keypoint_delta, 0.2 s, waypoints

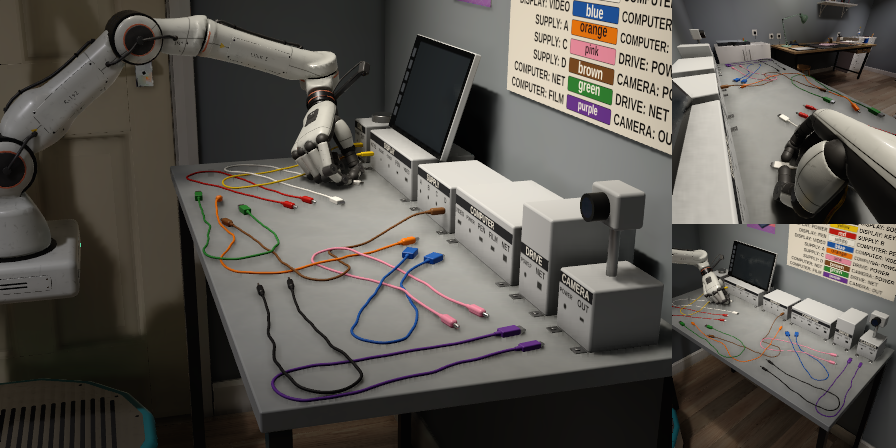R 31 527 1890, 49 83 -26, -50 2 -87, 0, tips 22 52 154, 26 80 157, 9 61 98, -14 57 88, -30 57 78. Base. Camera 1327, 0 31 95, 100 1 0

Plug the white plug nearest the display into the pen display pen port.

R499503501500501499500501499t505519490i504481488m500500496r499501496l500501497 B500500500
